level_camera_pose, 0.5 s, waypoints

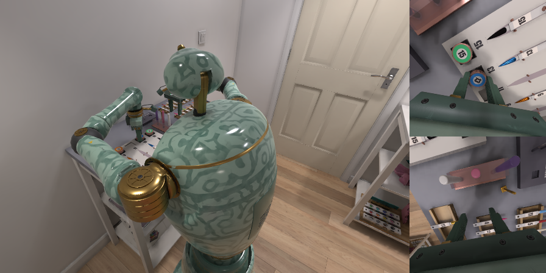R -142 544 975, 0 100 -1, -82 0 58, 50. L -296 587 793, 0 100 0, 25 0 -97, 36. Base. Camera 625, 2 59 81, 100 -3 0
R465636494500600499418500558050 L426647448500600500525500403036 B500500500

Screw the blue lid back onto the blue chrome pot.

L426647448500600500427500432022
